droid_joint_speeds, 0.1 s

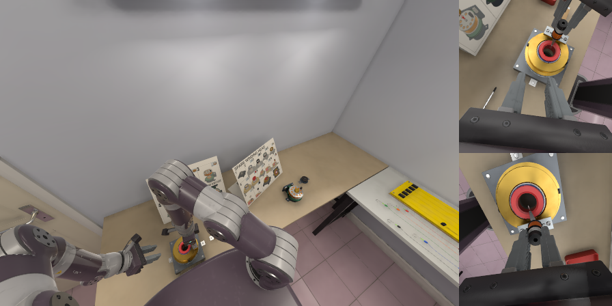R joints -38 59 -2 122 82 0 52, 324 15 133, 1 1 -100, 99 -11 1, 20. L joints 25 17 67 94 76 37 5, 326 171 174, 15 -57 -81, -96 -27 1, 34. Torso joints 866. Base. Camera 16 -34 947, 65 -33 -69, -45 -89 0

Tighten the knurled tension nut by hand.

[-0.01, 0.16, -0.31, 0.14, 0.37, -0.01, 0.36, 0.87, 0.00, 0.00, 0.00, 0.00, 0.00, 0.00, 0.00, 0.64, 0.000, 0.000, 0.000, 0.00]
